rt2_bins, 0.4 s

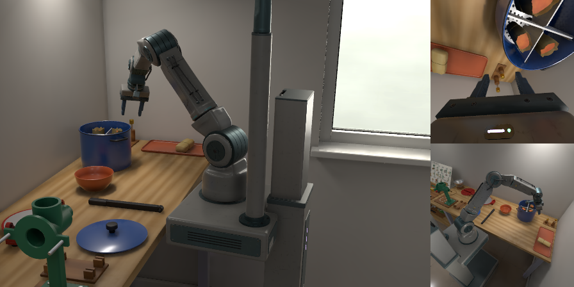R 591 -397 1048, 31 -24 -92, 82 56 13, 58. Base. Camera -390 1454 1590, 30 -90 -31, -95 -32 1

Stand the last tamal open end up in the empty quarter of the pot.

0 70 75 102 173 159 81 114 128 128 128
